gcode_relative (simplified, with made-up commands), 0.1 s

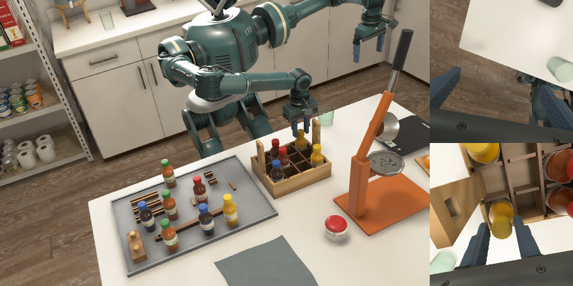R 426 44 873, 0 0 -100, -16 -99 0, 34. L 345 443 999, 0 0 -100, 0 -100 0, 110. Base. Camera 1293 -668 1720, -73 32 -61, 50 85 -15

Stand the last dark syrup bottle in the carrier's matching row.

T1 G91 G1 X0.0 Y-0.1 Z6.0 A0.0 B0.0 C0.0 S39.8
